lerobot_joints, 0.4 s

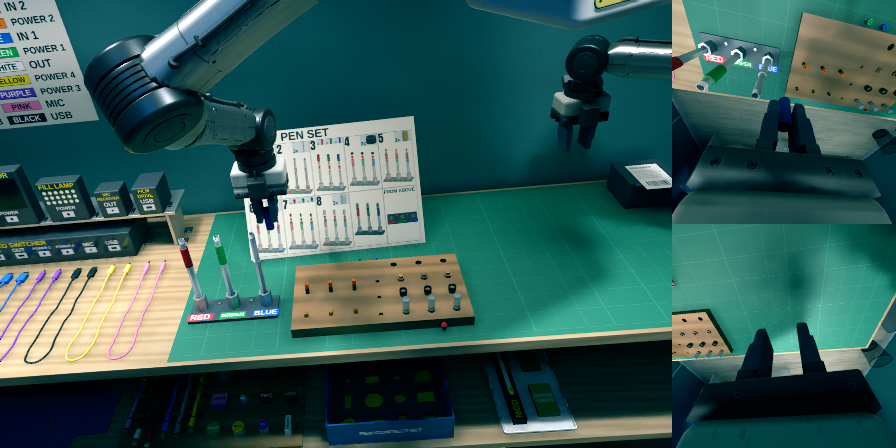R joints -25 32 -19 125 18 -89 55, 210 -260 249, 0 0 -100, -39 -92 0, 32. L joints 26 60 -68 100 53 -62 15, 366 371 236, 0 0 -100, -47 -88 0, 15. Torso joints 704. Base. Camera -465 608 770, 75 -34 -56, -47 -88 -9
{"right_j1.pos": -25.4, "right_j2.pos": 31.6, "right_j3.pos": -18.6, "right_j4.pos": 125.0, "right_j5.pos": 18.2, "right_j6.pos": -89.2, "right_j7.pos": 54.5, "right_grip.pos": 34, "left_j1.pos": 26.5, "left_j2.pos": 59.9, "left_j3.pos": -67.8, "left_j4.pos": 99.9, "left_j5.pos": 52.9, "left_j6.pos": -62.3, "left_j7.pos": 15.1, "left_grip.pos": 16, "t1.pos": 704.0, "forward.pos": 0.0, "left.pos": 0.0, "turn_left.pos": 0.0}

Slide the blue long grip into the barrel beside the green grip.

{"right_j1.pos": -25.4, "right_j2.pos": 31.5, "right_j3.pos": -18.7, "right_j4.pos": 125.0, "right_j5.pos": 18.1, "right_j6.pos": -89.2, "right_j7.pos": 54.5, "right_grip.pos": 34, "left_j1.pos": 27.4, "left_j2.pos": 61.1, "left_j3.pos": -66.9, "left_j4.pos": 94.7, "left_j5.pos": 57.1, "left_j6.pos": -60.3, "left_j7.pos": 8.5, "left_grip.pos": 11, "t1.pos": 704.0, "forward.pos": -0.1, "left.pos": -0.1, "turn_left.pos": 0.0}
